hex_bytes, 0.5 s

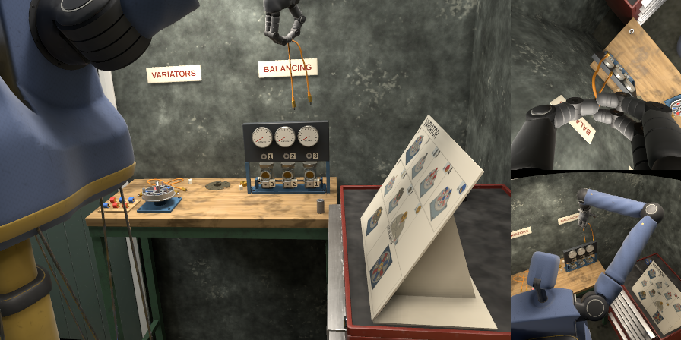R 105 44 1498, 19 92 34, -81 34 -48, 0, tips 0 -7 159, 15 10 156, -15 7 162. Base. Camera 579, -2 30 95, 100 7 0

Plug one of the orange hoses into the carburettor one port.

AB9B20B967CE83B41EFFF800800800800800800800800800800800800
